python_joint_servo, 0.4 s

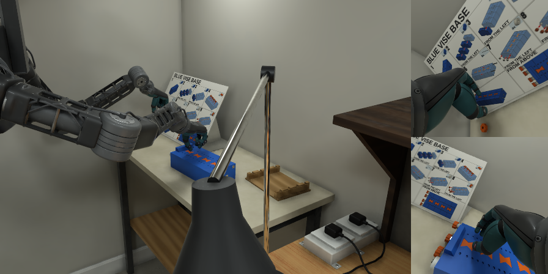R joints 66 20 -85 81 35 -41 64, 637 62 86, 12 30 -95, 93 30 21, 20, tips 15 29 124, 23 64 125, 6 64 125, -10 40 66. L joints 20 21 2 100 -4 -85 19, 587 445 111, -1 21 -98, -89 -44 -8, 18, tips 15 -24 125, 15 -70 125, 6 -44 74, -10 -40 66. Torso joints 428. Base. Camera 271 -1178 595, 29 89 -34, 95 -31 0
right.servo_j([1.159, 0.354, -1.485, 1.414, 0.606, -0.717, 1.111])
right.gripper.move(0.020)
right.move_thumb(0.015, 0.029, 0.124)
right.move_index(0.023, 0.064, 0.125)
right.move_middle(0.006, 0.064, 0.125)
right.move_ring(-0.010, 0.040, 0.066)
left.servo_j([0.342, 0.374, 0.043, 1.741, -0.075, -1.486, 0.325])
left.gripper.move(0.018)
left.move_thumb(0.015, -0.024, 0.125)
left.move_index(0.015, -0.070, 0.125)
left.move_middle(0.006, -0.044, 0.074)
left.move_ring(-0.010, -0.040, 0.066)
torso.move(0.428)
base.move(0.000, 0.000, 0.000)

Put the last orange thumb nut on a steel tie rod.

right.servo_j([1.159, 0.354, -1.485, 1.413, 0.605, -0.716, 1.110])
left.servo_j([0.338, 0.376, 0.137, 1.719, -0.235, -1.589, 0.131])
left.gripper.move(0.017)
left.move_index(0.015, -0.069, 0.125)
left.move_ring(-0.010, -0.041, 0.066)
